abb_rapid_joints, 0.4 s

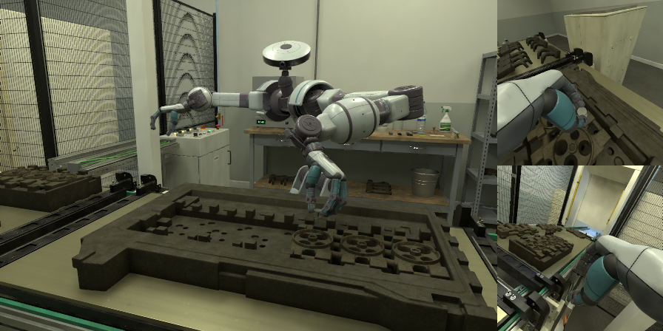R joints 110 62 -86 131 32 -91 101, 697 -258 1172, 43 0 -91, 78 -50 37, 65, tips 22 15 153, 29 101 154, 5 101 155. L joints 80 100 -69 103 -131 82 -45, 508 846 1068, 38 18 -91, 42 -91 0, 19, tips 22 -38 153, 29 -78 155, 6 -77 154. Torso joints 498. Camera 1097 1595 1411, -43 -87 -23, -90 44 0
T_ROB_R: MoveAbsJ [109.8,61.9,-86.3,130.6,31.8,-90.5,101.4], vmax, fine, tool0;
T_ROB_R: g_MoveTo 65.1;
T_ROB_R: Set_thumb [21.6,15.2,153.1];
T_ROB_R: Set_index [29.5,100.8,154.5];
T_ROB_R: Set_middle [5.5,100.7,154.6];
T_ROB_L: MoveAbsJ [79.6,99.5,-69.2,103.0,-131.4,82.4,-45.3], vmax, fine, tool0;
T_ROB_L: g_MoveTo 19.1;
T_ROB_L: Set_thumb [21.8,-38.1,153.2];
T_ROB_L: Set_index [29.3,-77.9,154.5];
T_ROB_L: Set_middle [5.8,-77.2,154.4];
Set_torso [498.1];

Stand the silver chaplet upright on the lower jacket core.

T_ROB_R: MoveAbsJ [109.7,61.9,-86.3,130.6,31.7,-90.6,101.4], vmax, fine, tool0;
T_ROB_R: g_MoveTo 65.2;
T_ROB_R: Set_thumb [22.5,15.9,153.0];
T_ROB_R: Set_index [29.5,101.2,154.5];
T_ROB_R: Set_middle [5.5,101.0,154.6];
T_ROB_L: MoveAbsJ [77.2,104.0,-70.3,96.7,-128.7,78.0,-46.0], vmax, fine, tool0;
T_ROB_L: g_MoveTo 4.3;
T_ROB_L: Set_thumb [22.9,-41.6,152.4];
T_ROB_L: Set_index [29.6,-74.3,153.6];
